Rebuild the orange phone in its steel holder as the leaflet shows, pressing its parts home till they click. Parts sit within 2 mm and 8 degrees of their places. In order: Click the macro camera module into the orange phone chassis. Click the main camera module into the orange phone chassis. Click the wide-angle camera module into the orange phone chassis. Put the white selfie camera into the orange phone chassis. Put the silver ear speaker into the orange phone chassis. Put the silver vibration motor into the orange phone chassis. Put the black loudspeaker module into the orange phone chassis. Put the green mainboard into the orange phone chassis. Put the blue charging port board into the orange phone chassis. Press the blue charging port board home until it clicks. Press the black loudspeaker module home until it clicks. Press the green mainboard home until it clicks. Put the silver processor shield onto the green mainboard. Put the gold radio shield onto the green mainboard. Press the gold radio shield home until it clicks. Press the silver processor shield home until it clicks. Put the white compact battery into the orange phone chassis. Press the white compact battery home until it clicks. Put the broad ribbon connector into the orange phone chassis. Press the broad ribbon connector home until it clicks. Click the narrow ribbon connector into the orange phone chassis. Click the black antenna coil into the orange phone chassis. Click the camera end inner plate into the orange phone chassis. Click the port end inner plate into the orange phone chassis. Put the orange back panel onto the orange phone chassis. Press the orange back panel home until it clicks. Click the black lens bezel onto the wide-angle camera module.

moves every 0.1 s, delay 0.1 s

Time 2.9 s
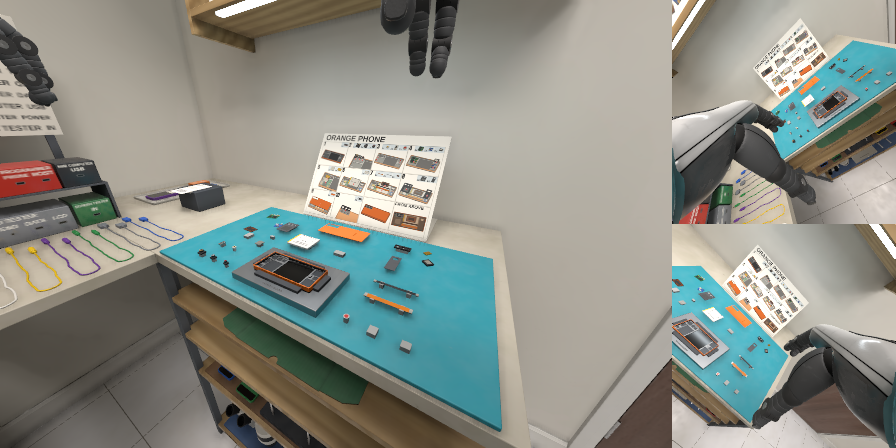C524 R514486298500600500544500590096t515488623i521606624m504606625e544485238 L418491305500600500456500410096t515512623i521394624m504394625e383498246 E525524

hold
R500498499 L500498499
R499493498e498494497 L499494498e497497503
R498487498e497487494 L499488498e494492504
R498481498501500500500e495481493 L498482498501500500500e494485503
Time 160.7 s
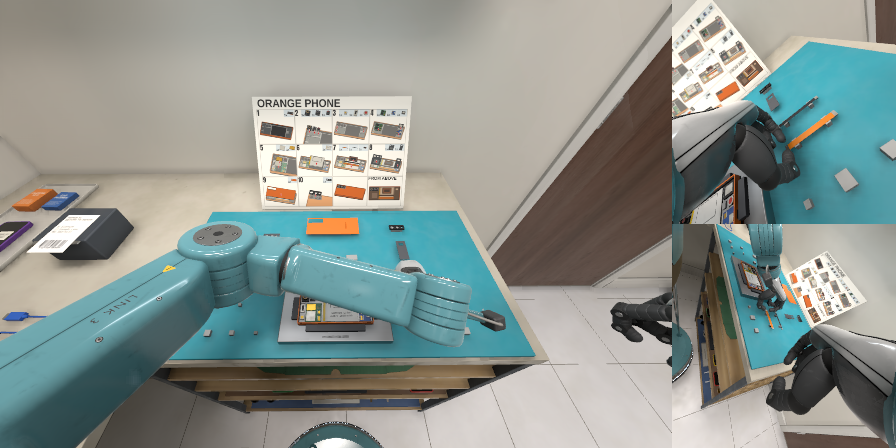C546 R600580272500600500435500576013t517527606i517567608m506544574e623554189 L538613307509600501500501400006t518468607i518438608m506457574e461565296 E500546

Li501505500
Lt500498500i501505500
Li501505500
Lt500498500i500505500
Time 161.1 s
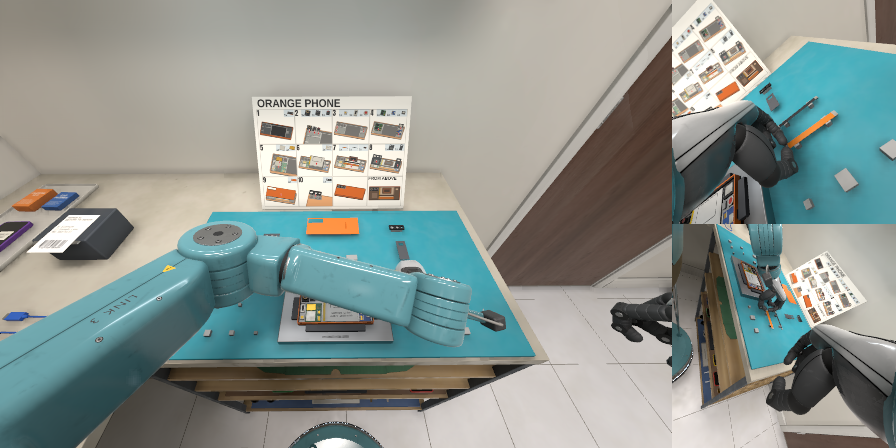C546 R600580272500600500435500576013t517527606i517567608m506544574e623554189 L538612307509600501500501400000t518464607i519444608m506457574e462565296 E500546

Lt500501499i500501499
Lt500499497i500502497m500500497
hold
Lt500496498i500504499m500500497
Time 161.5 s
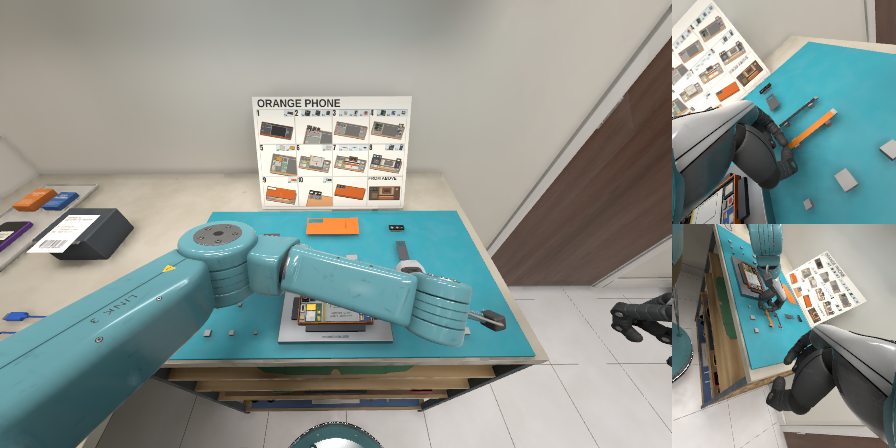C546 R600580272500600500435500576013t517527606i517567608m506544574e623554189 L538612307509600501500501400000t518465607i519446608m506456574e462565296 E500546

Lm500500497
Li501504499m500500497
L500499500m500500497
L500495500m500500497
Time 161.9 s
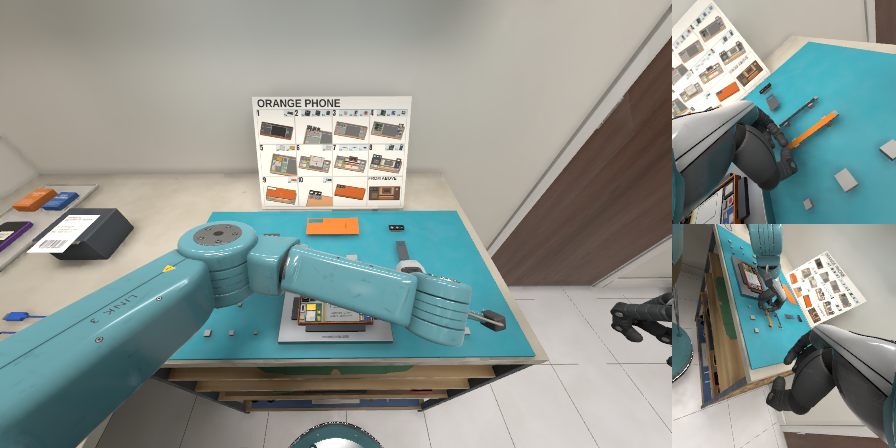C546 R600580272500600500435500576013t517527606i517567608m506544574e623554189 L538612307509600501500501400000t517465606i519446609m506456570e462565296 E500546

L500488500
L498475500
L493466498500499499500e495484507
L476472494500498498500e480479512
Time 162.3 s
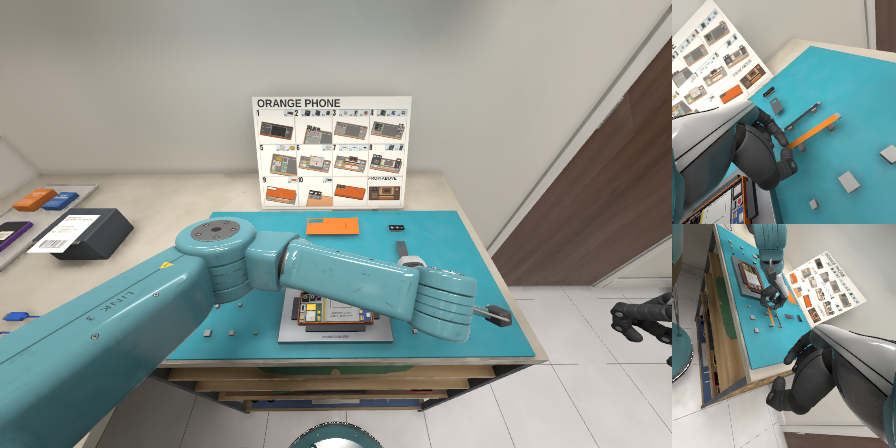C546 R600580272500600500435500576013t517527606i517567608m506544574e623554189 L537607307509600501500501400000t517465606i519446609m507456567e461562297 E500546

L459484489500499498500e464483513
L448494487500499498500e455482512
R500500500 L445499486499498498500e453477509
L445501486499498499500e452482505
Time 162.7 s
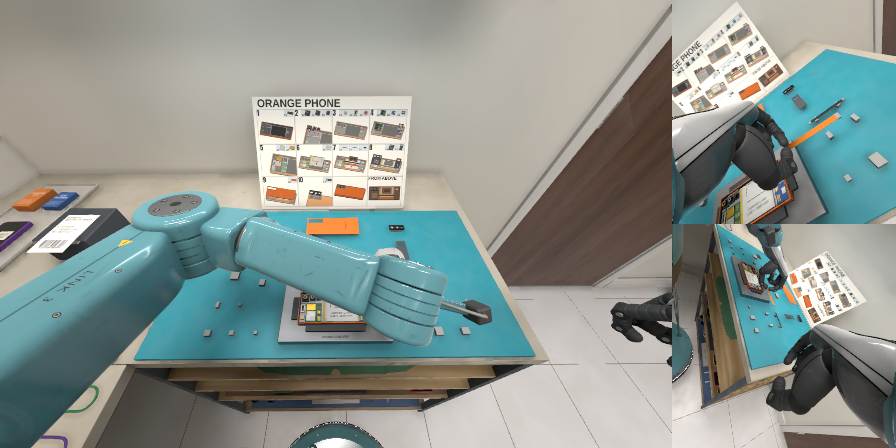C546 R600580272500600500435500576013t517527606i517567608m506544574e623554189 L523599303513599501502501400000t517465606i519446609m507456567e449555302 E500546

L446502486499499499500e451491500
L448506487499499499500e453489497
L454510489500498499500e458490495
L468516492
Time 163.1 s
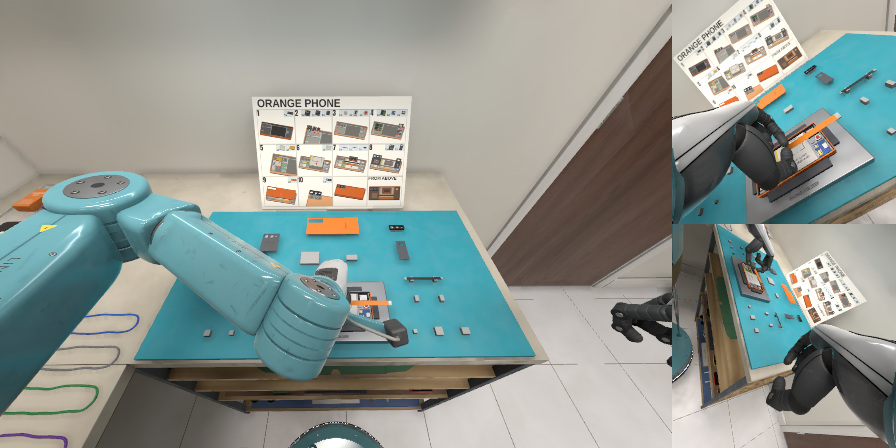C546 R600580272500600500435500576013t517527606i517567608m506544574e623554189 L501599297516599501504501400000t517465606i519446609m507456567e428548303 E500546

L483520495499499500500
L493515498
hold
hold
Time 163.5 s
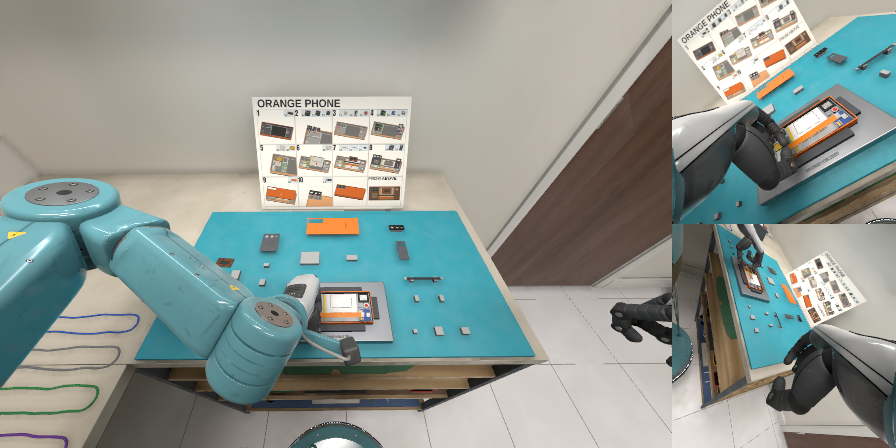C546 R600580272500600500435500576013t517527606i517567608m506544574e623554189 L491606295517599501505500400000t517465606i519446609m507456567e420551301 E500546

L500500500t501497499i500504497
hold
L500501500500498504500
L501502500499496508500e521493506
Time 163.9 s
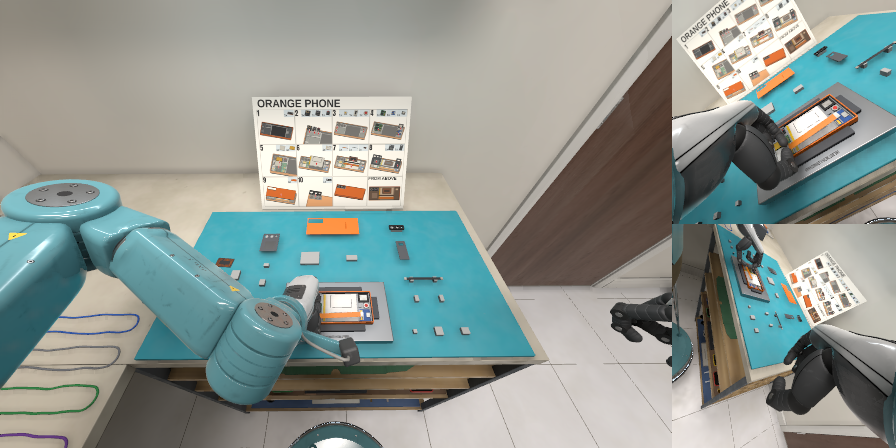C546 R600580272500600500435500576013t517527606i517567608m506544574e623554189 L491606295517599501506500400000t518465607i519446608m507456567e420551301 E500546

L502503500499496508500e522489507
L501503500500497505500e515490505
hold
hold
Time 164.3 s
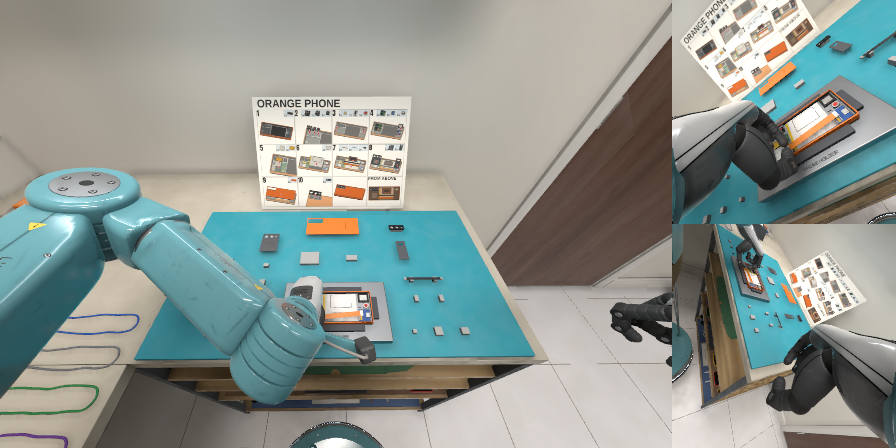C546 R600581272500600500435500576013t517527606i517567608m506544574e623554189 L491607295507600501511500401000t518466607i519446608m507456567e427548303 E500546

hold
hold
Li500503499
Lt500497499m500500501
Li500502499
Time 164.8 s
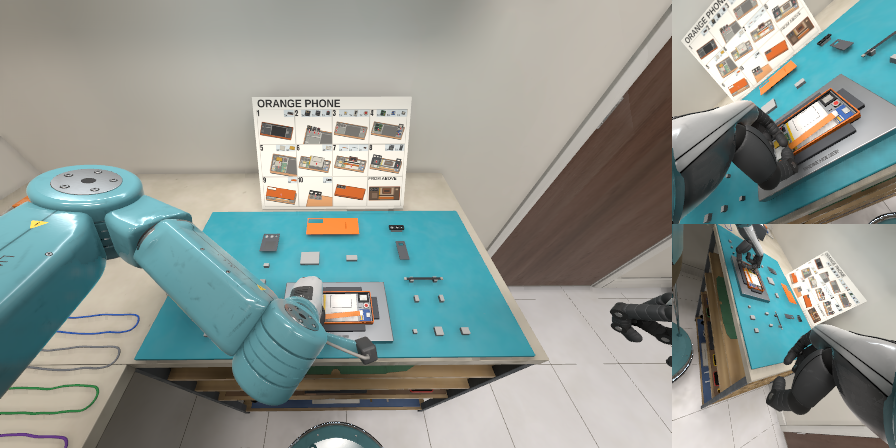C546 R600580272500600500435500576013t517527606i517567608m506544574e623554189 L491608295507600501511500401000t518466607i519446608m507456567e428547303 E500546

Lt500498499m500500502
Lm500500503
Li500502499m500500502
Lt500499500i500501500m500500499
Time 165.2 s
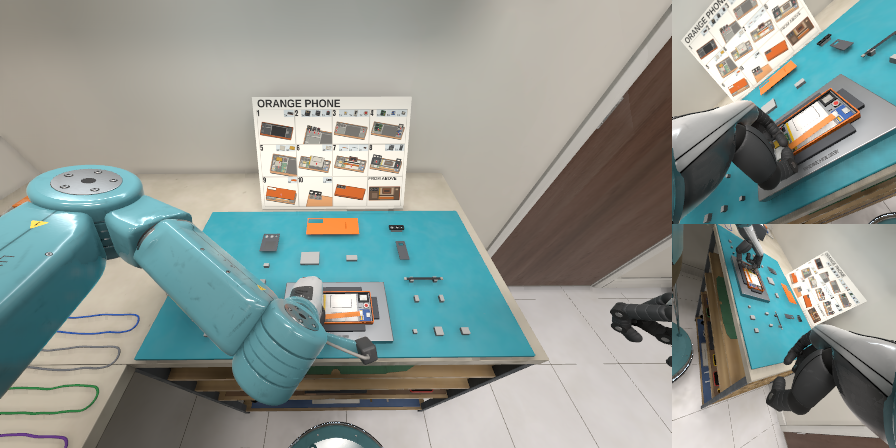C546 R600581272500600500435500576013t517527606i517567608m506544574e623554189 L491608295507600501511500401000t518465607i519446608m507457569e427547303 E500546

Lt500501500i500499500
Lt500502500i500498500
Lt500503500i500497500
Lt500503500i499497500
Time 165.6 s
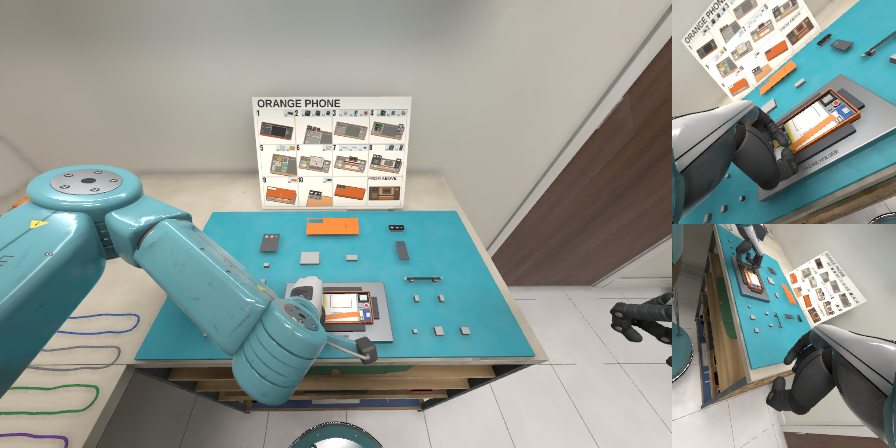C546 R600581272500600500435500576013t517527606i517567608m506544574e623554189 L491608295507600501511500401001t518467607i519445608m507457568e427547303 E500546

Lt500504500i499496500
hold
hold
hold
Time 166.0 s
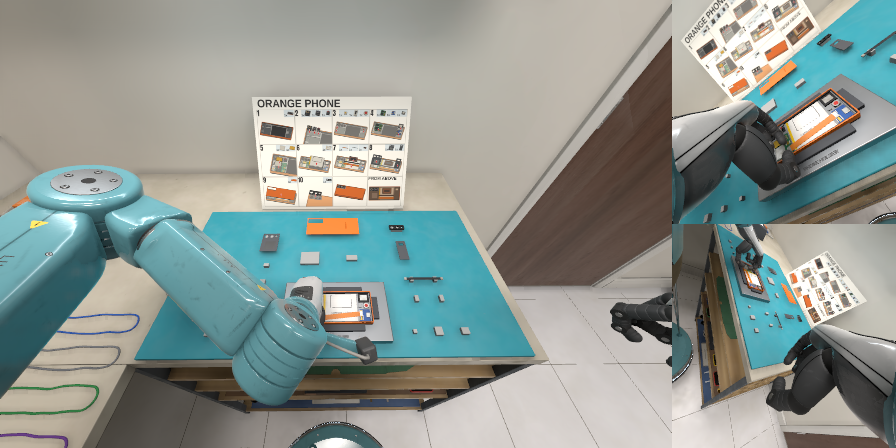C546 R600581272500600500435500576013t517527606i517567608m506544574e623554189 L491608295507600501511500401007t518470607i518441608m507457568e427547303 E500546

hold
L500496500e502493501
L500492500e502486502
L500493500t500498500i500498500m500500502
Lt500497500
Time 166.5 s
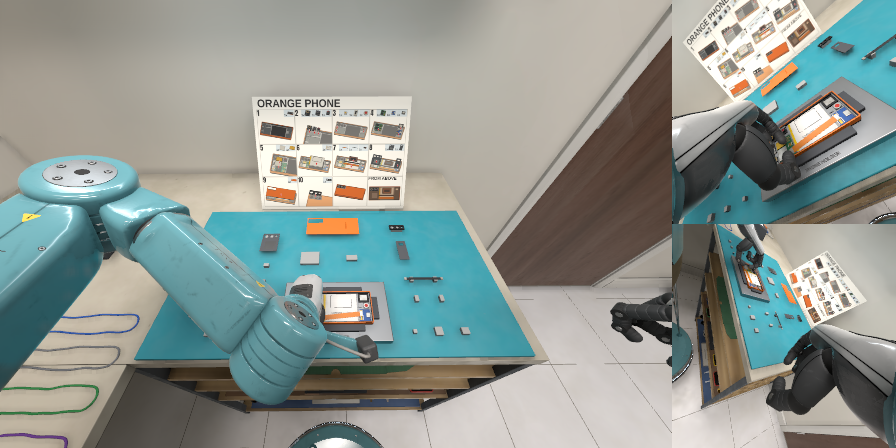C546 R600580272500600500435500576013t517527606i517567608m506544574e623554189 L491606295507600501511501401007t518471607i518441608m507457568e428545303 E500546

hold
Lm500500505
L502499500499500501500
L509495500497502501500e508489502
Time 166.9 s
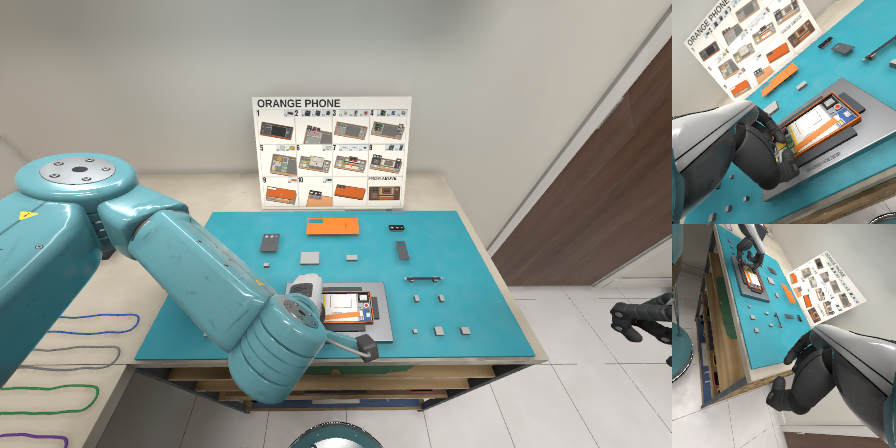C546 R600580272500600500435500576013t517527606i517567608m506544574e623554189 L491605295506600501511500401005t518468607i518439608m507457573e428544303 E500546

L518491501495504502500i500500499e515478503
L531493501493505503500e528484502
L540498500492506503500e532495502
L533506500493505503500
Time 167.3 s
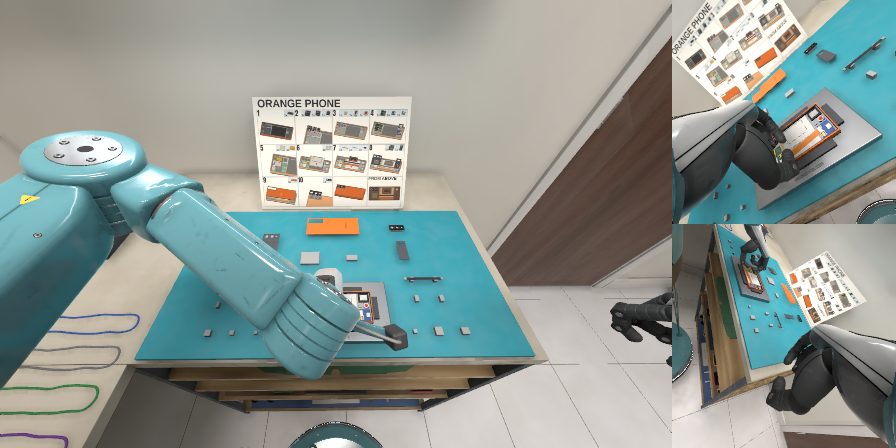C546 R600580272500600500435500576013t517527606i517567608m506544574e623554189 L503603295502600491504491400005t518468607i518439608m507457574e439538305 E500546

L519510500495504502500
L507508500
L502503500499501500500
hold
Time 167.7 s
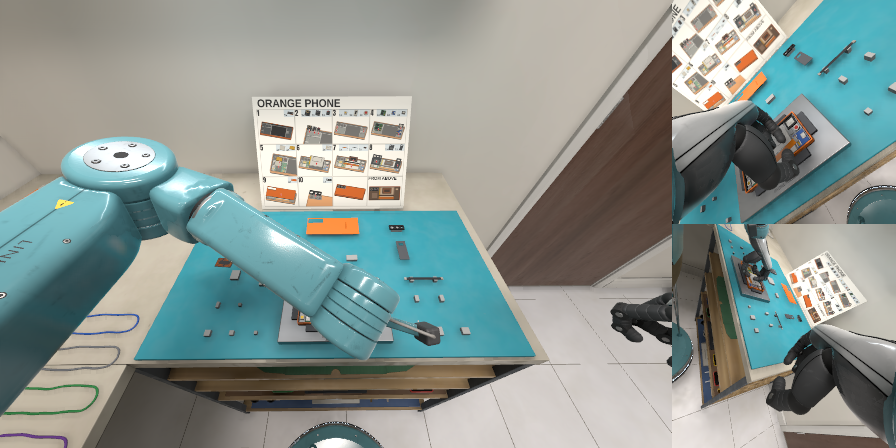C546 R600580272500600500435500576013t517527606i517567608m506544574e623554189 L508606294499599486501486401005t518467607i518439608m507457574e443540304 E500546

hold
L500502500500500499500
L500504500
L499506500
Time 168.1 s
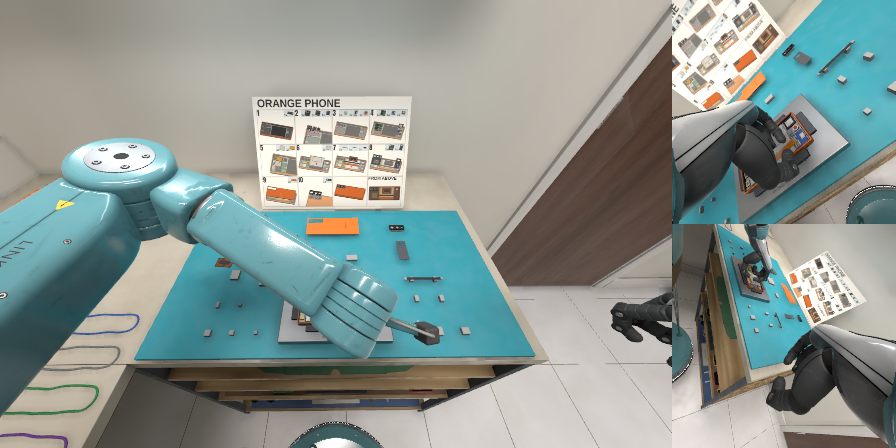C546 R600580272500600500435500576013t517527606i517567608m506544574e623554189 L508606294500599486500486401005t518467607i518439608m507457574e443540304 E500546

L499505500
L500503499
hold
hold
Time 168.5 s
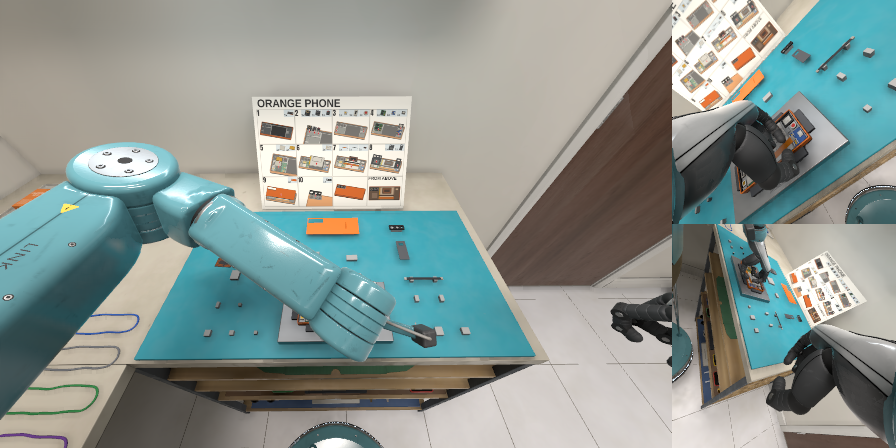C546 R600580272500600500435500576013t517527606i517567608m506544574e623554189 L508608294500599486501486401005t518467607i518439607m507457574e442541304 E500546

L500500498
hold
L500500498i500499501
hold
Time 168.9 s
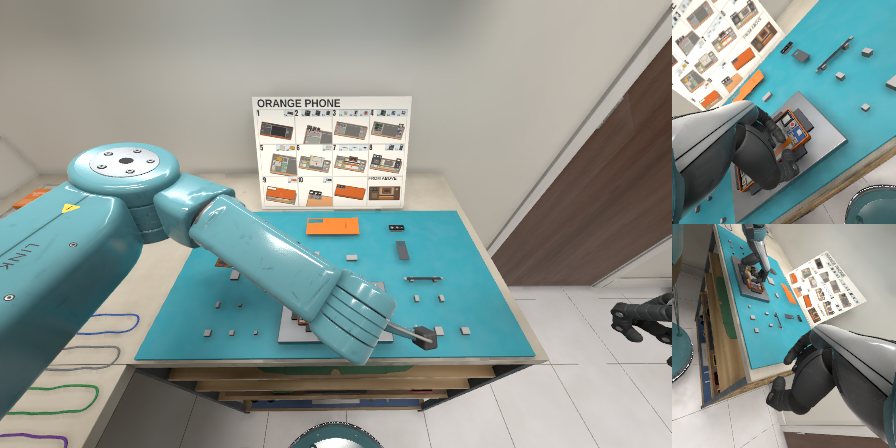C546 R600580272500600500435500576013t517527606i517567608m506544574e623554189 L508608294500599486500486401005t518467607i518439607m507457574e443541304 E500546

L500500498
L500501498i499500501
L500501498
hold
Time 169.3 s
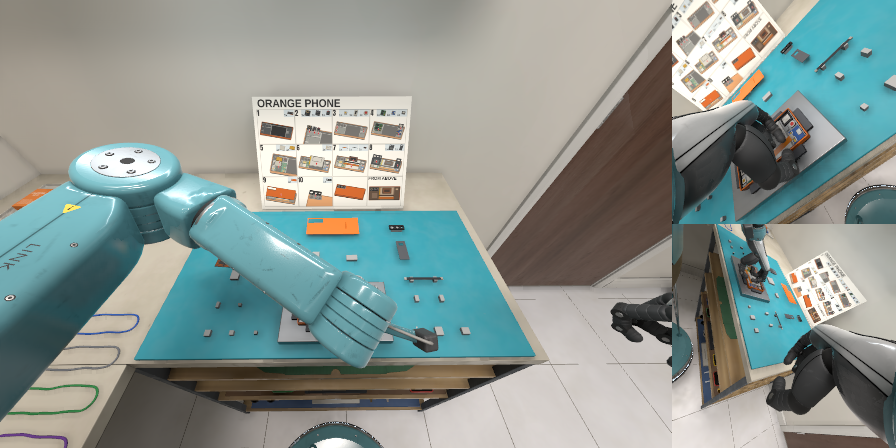C546 R600580272500600500435500576013t517527606i517567608m506544574e623554189 L508607293500599486501486401005t518467607i518438608m507457574e443541304 E500546

L500501499
L500500500i500501500
L500498501
L500493501
L500489501
L500492500
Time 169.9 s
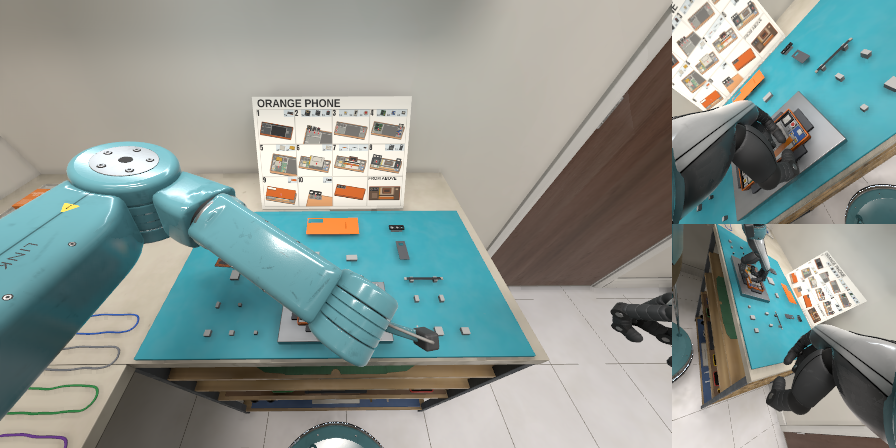C546 R600580272500600500435500576013t517527606i517567608m506544574e623554189 L508606293500599486501486401005t518468607i518438608m507457574e443541304 E500546

hold
hold
hold
L499501500502506498500t500504500i500496500
L498502500504512496500
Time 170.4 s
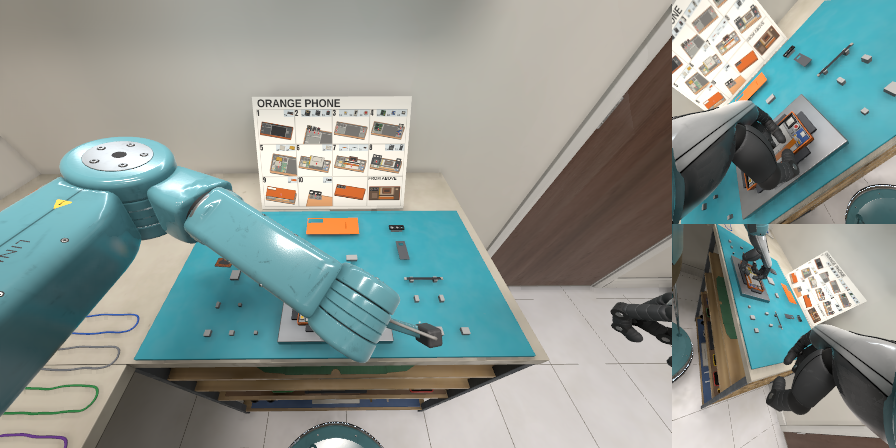C546 R600580272500600500435500576013t517527606i517567608m506544574e623554189 L508604293500599486501486401005t518468607i518438608m507457574e443540304 E500546

L497503500505514495500
L497503501504514495500e482496499
L497503501504514495500
L497503501503513496500
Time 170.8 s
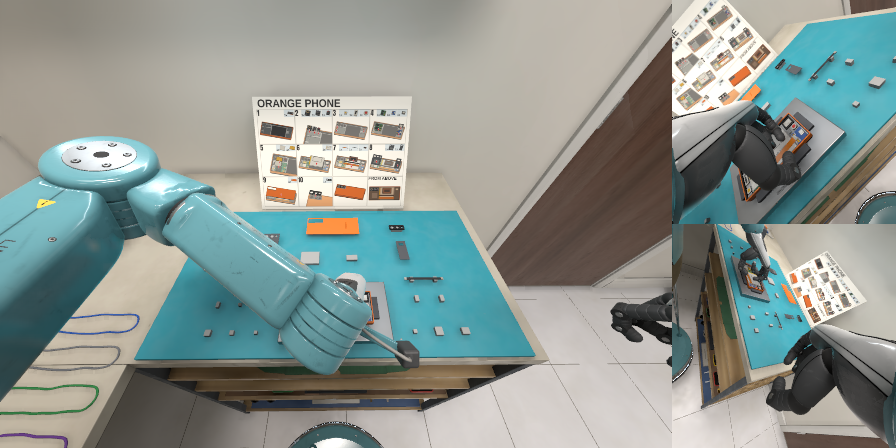C546 R600580272500600500435500576013t517527606i517567608m506544574e623554189 L507605294504600492481493402011t518471607i518435608m507457574e436539304 E500546

R500500500 L498505500502508497500
L499506500
L500505500
L500504500
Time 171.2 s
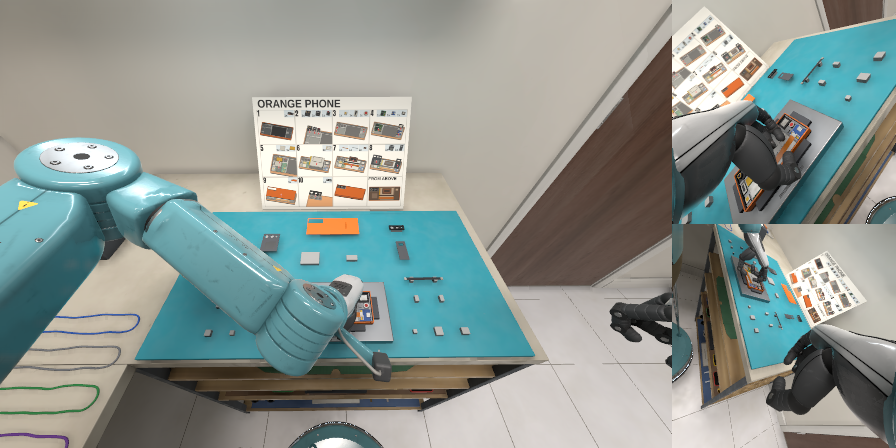C546 R600581272500600500435500576013t517527606i517567608m506544574e623554189 L507607294508600495469497405011t518471607i518435608m507457574e431540304 E500546

L500503499
hold
L500501498
L500501497
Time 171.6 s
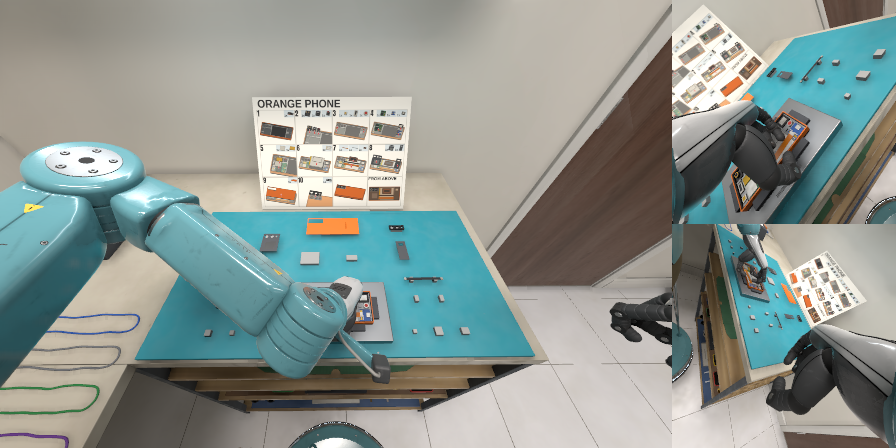C546 R600581273500600500435500576013t517527606i517567608m506544574e623554189 L507609294508600495469497405011t518471607i518434608m507457574e431541304 E500546

L500501497
L500500497i499500500
L500500497i499500499
L500501498
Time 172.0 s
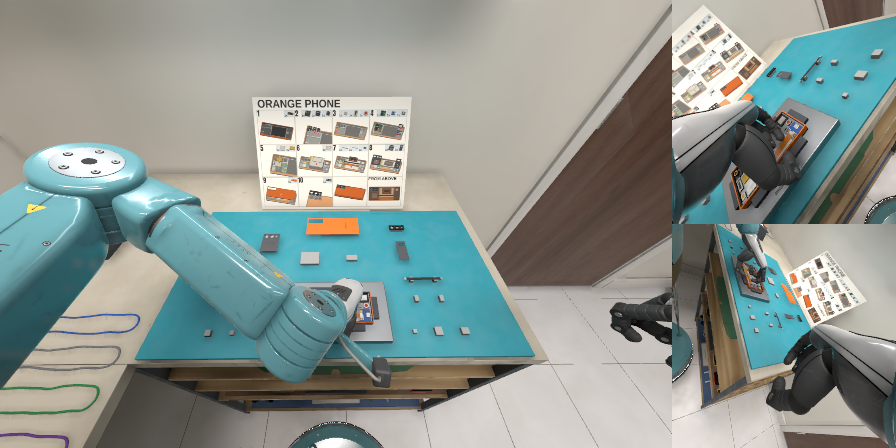C546 R600581273500600500435500576013t517527606i517567608m506544574e623554189 L507609293508600495469497405011t518471607i518434608m507457574e432541304 E500546

L500501499
hold
Li500500501
hold
L500499500
L500498501
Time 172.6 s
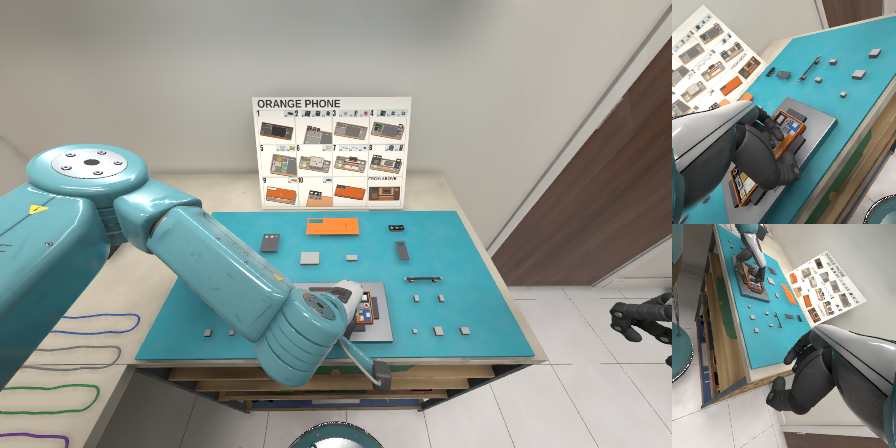C546 R600581273500600500435500576013t517527606i517567608m506544574e623554189 L507609292508600495469497405011t518472607i517434607m507457574e432542304 E500546

L500497503i500501500
L500492503
L500489501
L500492500
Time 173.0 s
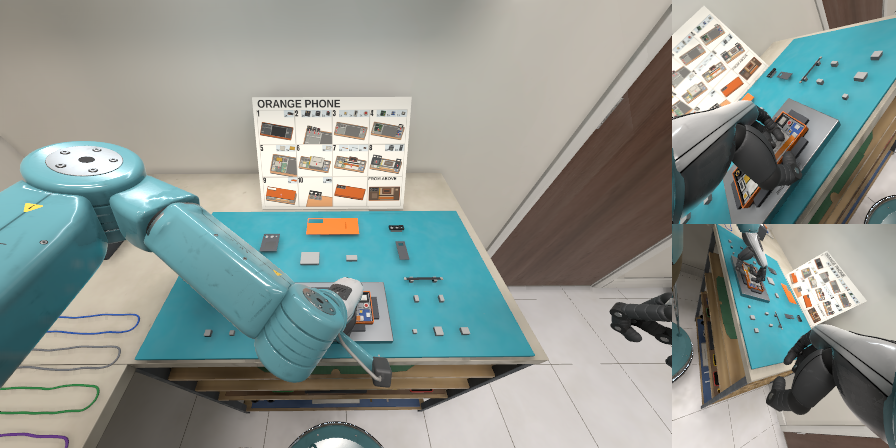C546 R600581273500600500435500576013t517527606i517567608m506544574e623554189 L507607293508600495469497405011t518472607i517435608m507457574e431540304 E500546

L500497500
hold
hold
L489501500e490496499
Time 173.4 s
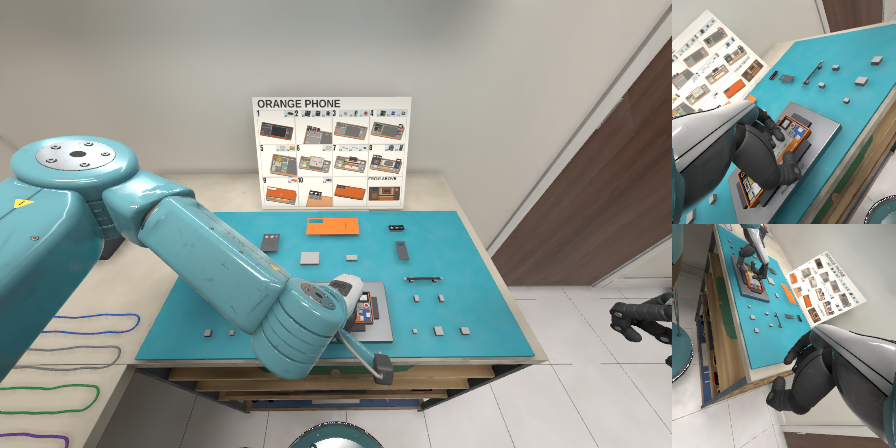C546 R600581273500600500435500576013t517527606i517567608m506544574e623554189 L506605293508600495469497405011t518472607i517435608m507457574e431539304 E500546

L478502501499500501500
L472502501
L473502500
L481504500
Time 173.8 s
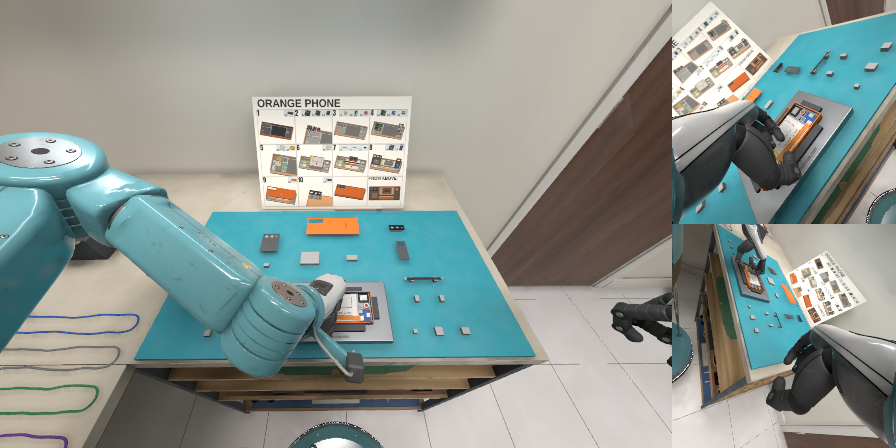C546 R600580272500600500435500576013t517527606i517567608m506544574e623554189 L498605293507600494469496405011t518472607i517435608m507457574e424538303 E500546

L490506500
L497507500
L499507500
L500504500
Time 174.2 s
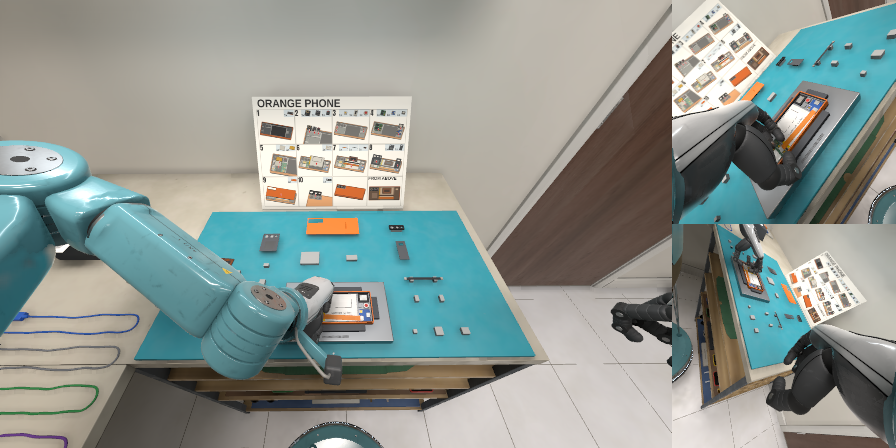C546 R600580272500600500435500576013t517527606i517567608m506544574e623554189 L494608293507600494469496405011t518472607i517435608m507457574e418539301 E500546

hold
L500500499i500499500
hold
L500500498
hold
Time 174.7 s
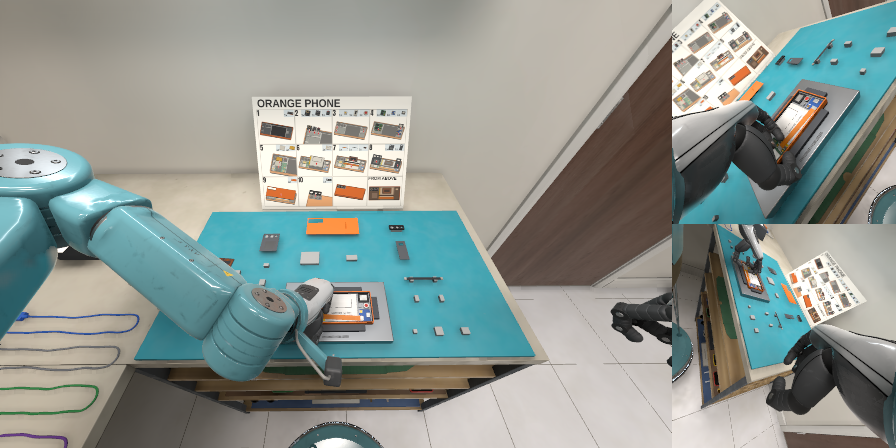C546 R600580272500600500435500576013t517527606i517567608m506544574e623554189 L494608293507600494469496405011t518472607i517434608m507457574e418540301 E500546

hold
L500500499
Le503497500
hold
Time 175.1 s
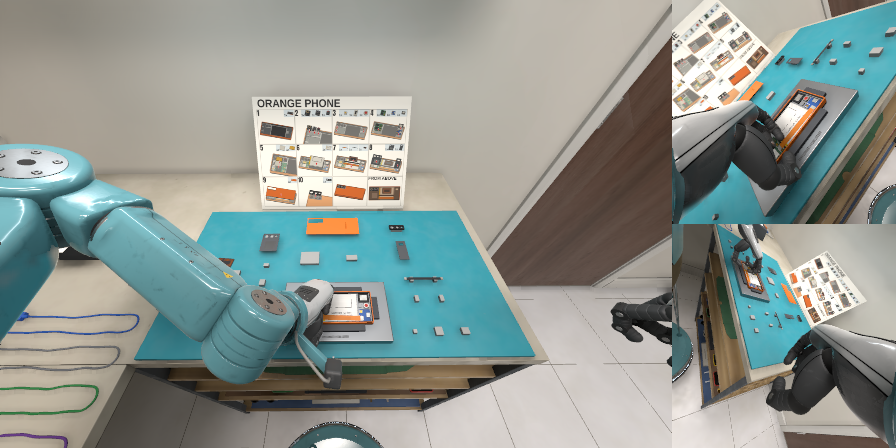C546 R600580272500600500435500576013t517527606i517567608m506544574e623554189 L494608292507600494469496405011t518472607i517434608m507457574e418540301 E500546

L501499502
L500498503
L500494502
L500492500
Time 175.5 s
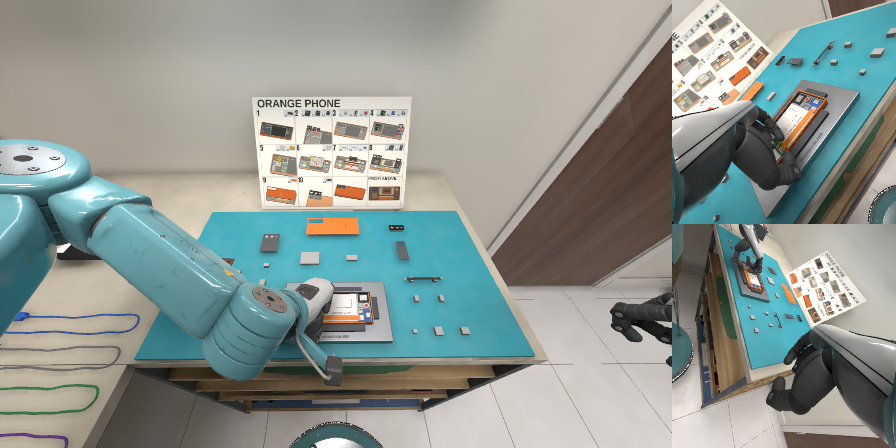C546 R600581272500600500435500576013t517527606i517567608m506544574e623554189 L494608293507600494469496405011t518472607i517434608m507457574e418539301 E500546

L500494500
hold
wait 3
L501499500500501500500t500497500i500503500
L504499501501507500500t500495500i501505500
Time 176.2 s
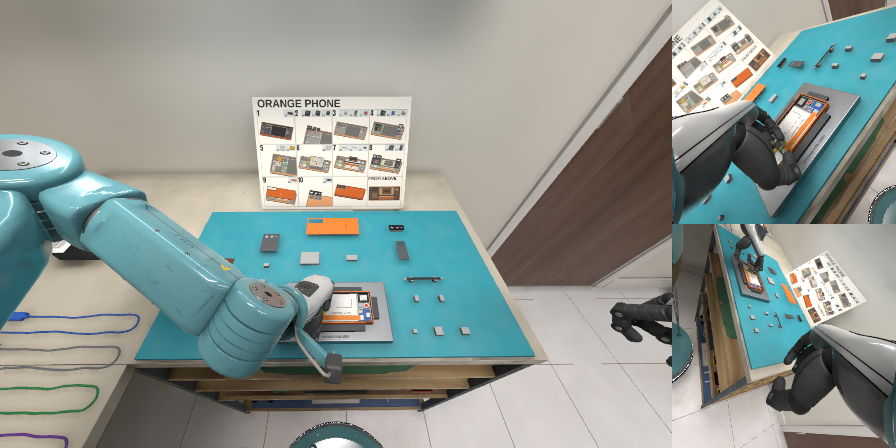C546 R600581272500600500435500576013t517527606i517567608m506544574e623554189 L494606293507600494469496405011t518472607i517434608m507457574e418537301 E500546

L507499502502514501500
L509500503502517502500i501505500
L509500503502517502500i500505500e499490500
L510500502502517501500t500499499i500505500e500490500
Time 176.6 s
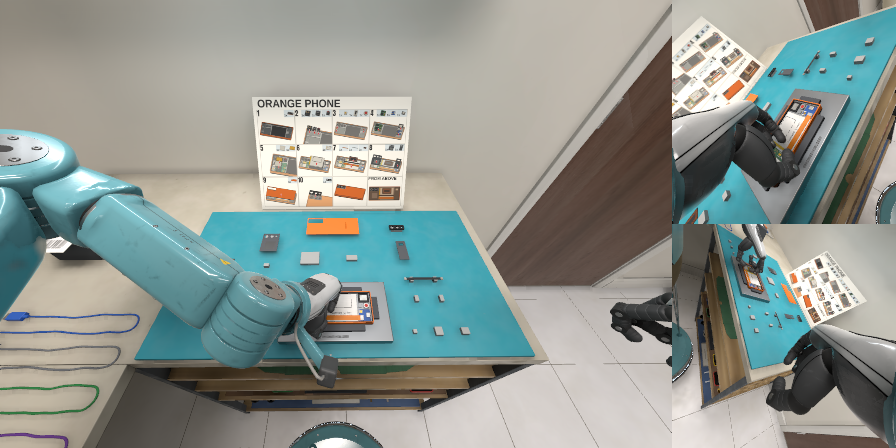C546 R600580272500600500435500576013t517527606i517567608m506544574e623554189 L496605294504600495454497411004t518467607i518439608m507457574e417536301 E500546

L510500502502518501500t500498499i500505500e499492499
L509500502502518501500t500497500i501505500e499493499
L508501502503517501500t500497500i501505500e498493500
L506504501503517500500t500497500i501504500e498496499
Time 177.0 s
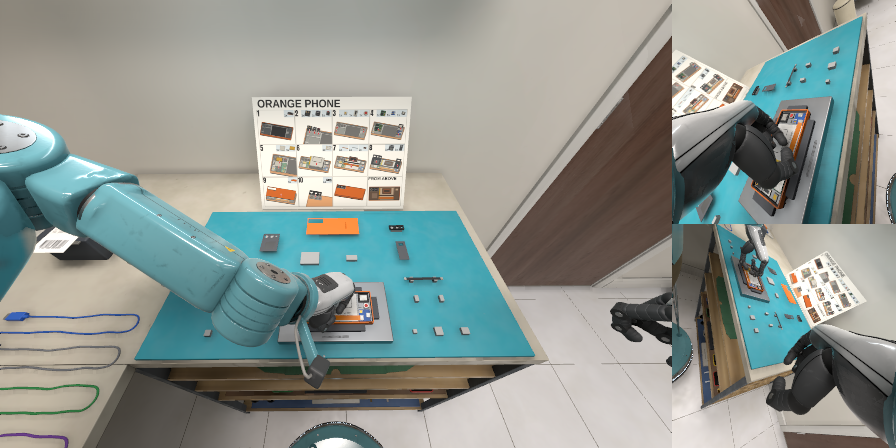C546 R600580272500600500435500576013t517527606i517567608m506544574e623554189 L500605295501600497433499426000t518465606i519445608m507457574e417532301 E500546

L504506501502516500500t500497500
L501507500501510500500t500497500
L500507500t500496500
L500507500t500495500
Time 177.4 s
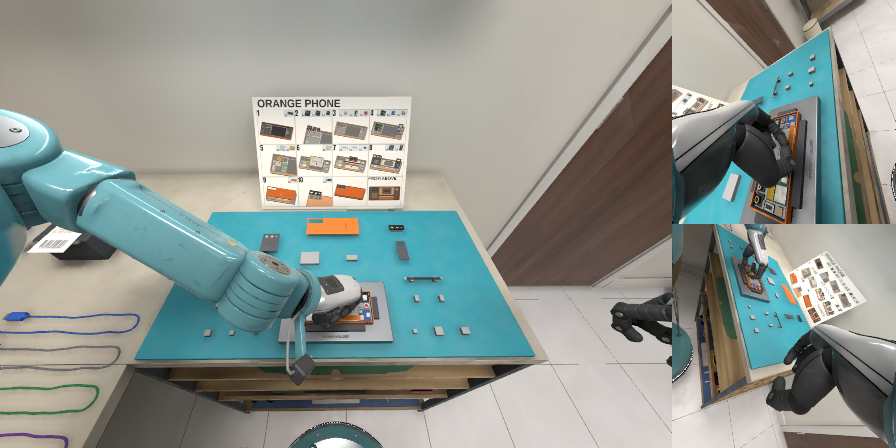C546 R600580272500600500435500576013t517527606i517567608m506544574e623554189 L502608295500600500419501442000t518462607i520448608m507457574e417531301 E500546

L500508500t500498500
L500510500t500496498i500504498
L500512500t502489493i502511493m500500497
Lt503482489i504517488
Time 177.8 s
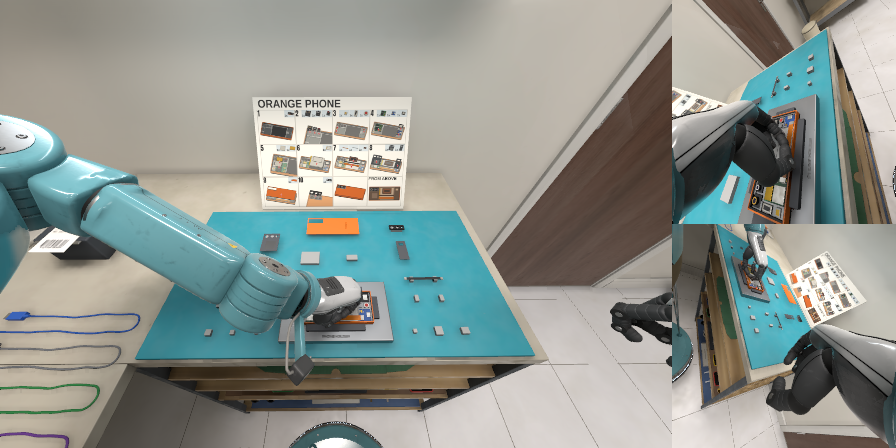C546 R600580273500600500435500576013t517527606i517567608m506544574e623554189 L502609296501600501419501442000t518460605i520449607m507457574e417532301 E500546

L499509500t503481488i504517488
L499502500t502487493i502511493
L499494500500500501500t501499499i500498499m499500502
L500487500t500508502i498489501
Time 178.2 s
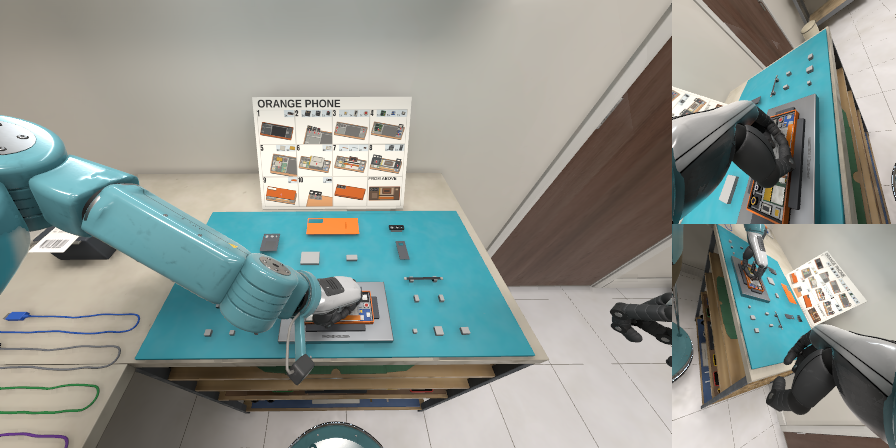C546 R600581272500600500435500576013t517527606i517567608m506544574e623554189 L502609295501600500419501442000t517460605i520450606m507457571e417532301 E500546

L500483499t500509503i498488502
L500488499m500500502
Lt500504500
hold
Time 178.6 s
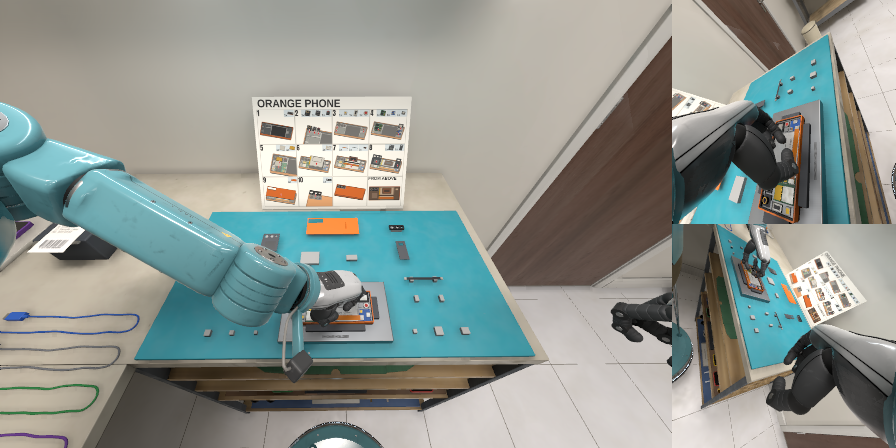C546 R600580272500600500435500576013t517527606i517567608m506544574e623554189 L502603295500600501418501442005t517467607i518439608m506457573e416528300 E500546

hold
R493504512500504501500t500503500i500497500 L493492501500501500500t500502500i500498500e493489495
R486508524499508501500t501505500i501495500 L484485502500502500500t500505501i500495500e482481489
R479512535499512501500e519488529 L469485505500503500500t500504500e465480480
